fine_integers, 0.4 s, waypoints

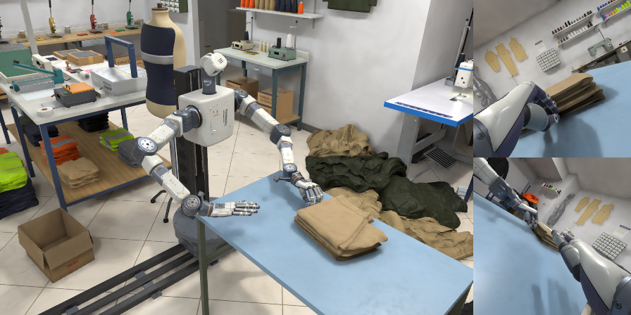R 601 -406 745, 48 39 -79, 61 51 62, 30, tips 56 104 75, 27 144 97, 4 154 102, -17 142 101, -40 124 84. L 784 -121 753, 63 -36 -69, -69 15 -70, 0, tips 15 -37 125, 21 -48 123, 3 -52 122, -13 -65 124, -32 -53 107. Base. Camera 1426 -1415 1725, -57 68 -46, 77 64 0
60129,-40628,74490,11604,24724,8468,3003,5595,10359,7483,2662,14371,9684,434,15354,10209,-1712,14200,10128,-4008,12433,8372,78379,-12088,75253,-15519,21229,-10244,0,1465,-3709,12454,2059,-4833,12282,304,-5158,12202,-1309,-6466,12417,-3238,-5257,10671,0,0,0

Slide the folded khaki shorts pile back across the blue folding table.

60229,-40647,74382,11617,24737,8463,3024,5696,10326,7504,2661,14362,9665,416,15344,10195,-1752,14515,9679,-4045,12423,8434,78685,-10203,74774,-15788,21064,-10158,26,1499,-3809,12432,2101,-4680,12192,304,-5155,12205,-1251,-5863,12263,-3556,-5012,10584,87,-113,-196
